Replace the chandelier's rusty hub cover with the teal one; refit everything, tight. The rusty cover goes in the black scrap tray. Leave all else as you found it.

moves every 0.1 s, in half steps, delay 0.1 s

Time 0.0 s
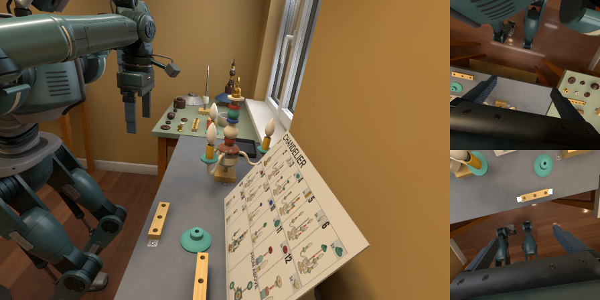C525 R453556396501600501502501400110e425514327 L419537473500600500498500600110e408493546

hold
R500496500 L500496500
R500484500e500484500 L500484500e500484500
R500466500e500466500 L500468500e500466500
R500454500e500454500 L500454500e500454500
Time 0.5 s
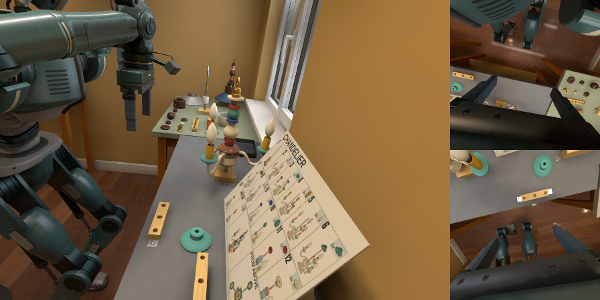C525 R453550396501600501502501400110e425510327 L420532473500600500498500600110e408490545

R500446500e500452500 L500446500e499452498
R500448500e501454502 L500448500e499454498
R500454500e500456500 L500454500e500456500
R500458500e500456500 L500458500e500458500
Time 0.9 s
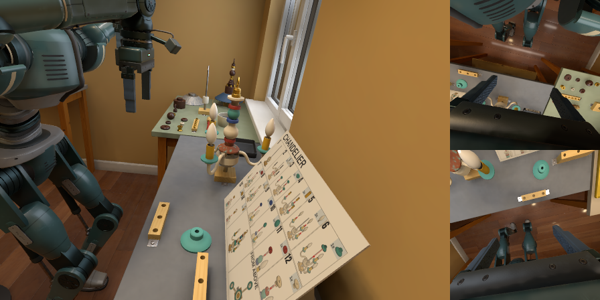C525 R453541396501600501502501400110e425500328 L419523473500600500498500600110e408480545

R500462500e500458500 L500460500e500460500
R500462500e500460500 L500460500e500460500
R500464500e500462500 L500464500e500460500
R500474500e500466497 L500474500e501464502
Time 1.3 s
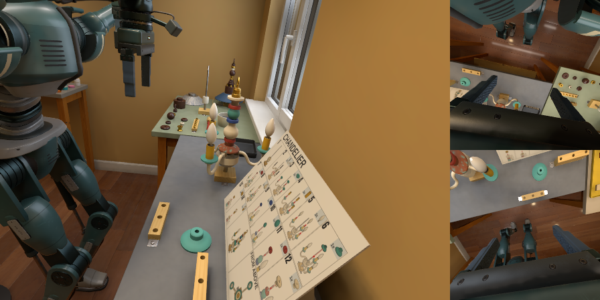C525 R453532397501600501502501400110e425492328 L419514473500600500498500600110e408471545

R500488500
hold
hold
hold
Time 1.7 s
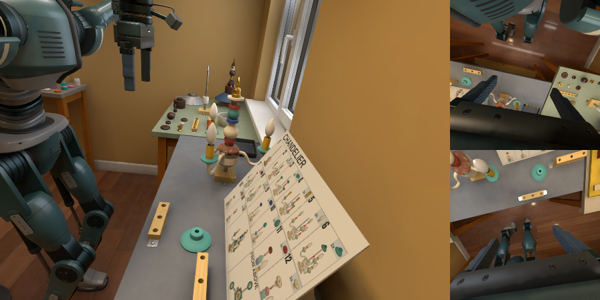C525 R453531396500600501502501400110e425489327 L420513473500600500498500600110e408469546

hold
hold
R500500500 B502496504
B506489512
B510482520
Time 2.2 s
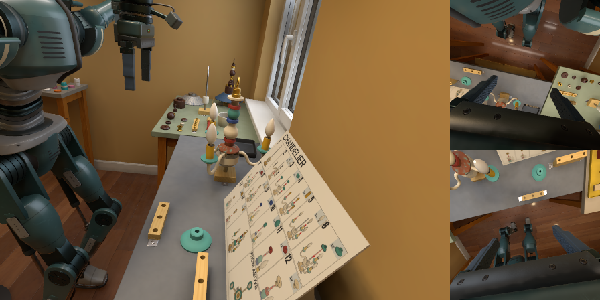C525 R454531397501600500503500400110e428489326 L420513473500600500497500600110e408469544

B514476526
B517471531
B519468535
B519466536
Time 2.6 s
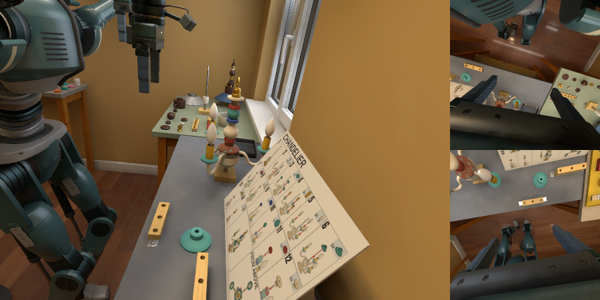C525 R465531394501600501512500401110e444489322 L424513466500600500487500599110e405469537

B519466536
B519468535
B517472531
B514477526
